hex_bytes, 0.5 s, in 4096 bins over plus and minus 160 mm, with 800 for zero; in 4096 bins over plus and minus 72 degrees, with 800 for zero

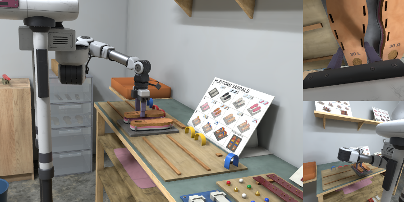R -32 438 1490, 0 100 0, 41 0 -91, 57. Base. Camera 508, 1 25 97, 100 -6 0

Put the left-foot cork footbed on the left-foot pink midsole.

8007FA873800800800936800800800
